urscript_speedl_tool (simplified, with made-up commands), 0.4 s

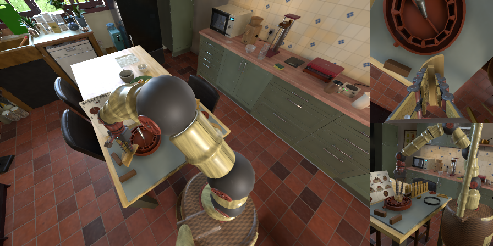R -324 704 303, -3 99 -11, 97 0 -23, 13. Base. Camera 911, 0 82 57, 100 0 0

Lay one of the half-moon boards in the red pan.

speedl(in_tool([0.160, -0.088, -0.119, -0.08, 0.00, -0.87]), a=5)
rq_move(255)
set_base([0.000, 0.000, 0.000])
